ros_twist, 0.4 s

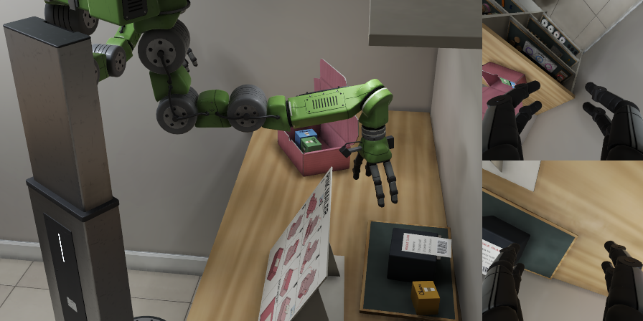R 429 -586 1006, 6 -6 -100, 48 87 -2, 126, tips 18 -74 147, 18 73 146, -18 74 147, -18 -74 146. L 553 294 1088, 30 -36 -88, 30 91 -27, 70, tips 18 43 147, 18 -43 147, -18 -43 147, -18 43 147. Base. Camera -883 -1430 1931, 61 63 -48, 70 -71 -3

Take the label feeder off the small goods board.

right_twist: {linear: {x: -0.091, y: -0.216, z: -0.018}, angular: {x: 0.01, y: -0.05, z: -0.70}}
right_gripper: {position: 0.126}
right_thumb: {thumb_x: 0.000, thumb_y: 0.000, thumb_z: 0.000}
right_index: {index_x: 0.000, index_y: 0.000, index_z: 0.000}
right_middle: {middle_x: 0.000, middle_y: 0.000, middle_z: 0.000}
right_ring: {ring_x: 0.000, ring_y: 0.000, ring_z: 0.000}
left_twist: {linear: {x: 0.000, y: -0.001, z: 0.000}, angular: {x: 0.00, y: 0.00, z: 0.00}}
left_gripper: {position: 0.070}
left_thumb: {thumb_x: 0.000, thumb_y: 0.000, thumb_z: 0.000}
left_index: {index_x: 0.000, index_y: 0.000, index_z: 0.000}
left_middle: {middle_x: 0.000, middle_y: 0.000, middle_z: 0.000}
left_ring: {ring_x: 0.000, ring_y: 0.000, ring_z: 0.000}
cmd_vel: {linear: {x: 0.000, y: 0.000}, angular: {z: 0.000}}
